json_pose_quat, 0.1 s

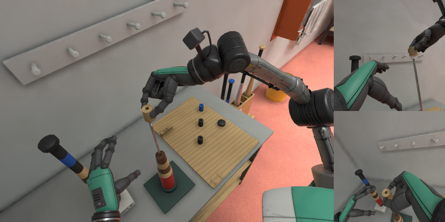R 542 52 523, -1 75 -67, 100 1 -1, 13, tips 16 27 124, 15 64 125, 6 45 63, -10 42 56, -22 41 51. L 541 161 413, 55 -71 -44, -66 -5 -75, 96, tips 15 12 123, 21 -106 124, 4 -106 125, -13 -107 122, -28 -104 102. Base. Camera 265 175 839, 57 -35 -75, -63 -77 -11
{"right": {"position": [0.542, 0.052, 0.523], "rotation": [0.294, -0.643, -0.647, -0.284], "gripper": 0.013, "thumb": [0.016, 0.027, 0.124], "index": [0.015, 0.064, 0.125], "middle": [0.006, 0.045, 0.063], "ring": [-0.010, 0.042, 0.056], "little": [-0.022, 0.041, 0.051]}, "left": {"position": [0.541, 0.161, 0.413], "rotation": [0.017, -0.493, 0.690, -0.530], "gripper": 0.096, "thumb": [0.015, 0.012, 0.123], "index": [0.021, -0.106, 0.124], "middle": [0.004, -0.106, 0.125], "ring": [-0.013, -0.107, 0.122], "little": [-0.028, -0.104, 0.102]}, "base": [0.000, 0.000, 0.000]}

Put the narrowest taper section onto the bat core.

{"right": {"position": [0.540, 0.056, 0.518], "rotation": [0.301, -0.640, -0.644, -0.291], "gripper": 0.000, "thumb": [0.017, 0.043, 0.120], "index": [0.018, 0.048, 0.120], "ring": [-0.011, 0.042, 0.056], "little": [-0.021, 0.041, 0.051]}, "left": {"position": [0.541, 0.161, 0.412]}}
